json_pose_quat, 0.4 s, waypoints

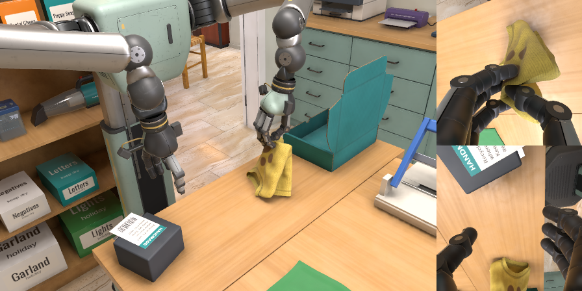R 460 -194 165, 0 9 -100, -100 8 0, 80, tips 0 -49 145, 23 48 147, 0 48 147, -23 48 147. L 503 108 154, -9 -23 -97, 33 91 -25, 0, tips 0 4 141, 23 0 143, 0 -13 148, -23 0 143. Base. Camera 1128 -559 706, -67 52 -52, 65 76 -7
{"right": {"position": [0.460, -0.194, 0.165], "rotation": [0.032, -0.676, 0.735, 0.033], "gripper": 0.080, "thumb": [0.000, -0.049, 0.145], "index": [0.023, 0.048, 0.147], "middle": [0.000, 0.048, 0.147], "ring": [-0.023, 0.048, 0.147]}, "left": {"position": [0.503, 0.108, 0.154], "rotation": [0.023, -0.171, -0.978, 0.122], "gripper": 0.000, "thumb": [0.000, 0.004, 0.141], "index": [0.023, 0.000, 0.143], "middle": [0.000, -0.013, 0.148], "ring": [-0.023, 0.000, 0.143]}, "base": [0.000, 0.000, 0.000]}

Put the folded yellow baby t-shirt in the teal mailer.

{"right": {"index": [0.023, 0.047, 0.147]}, "left": {"position": [0.502, 0.267, 0.163], "rotation": [0.001, -0.004, -0.993, 0.121], "thumb": [0.000, -0.007, 0.136], "index": [0.023, 0.001, 0.142], "middle": [0.000, 0.002, 0.142], "ring": [-0.023, 0.001, 0.143]}}
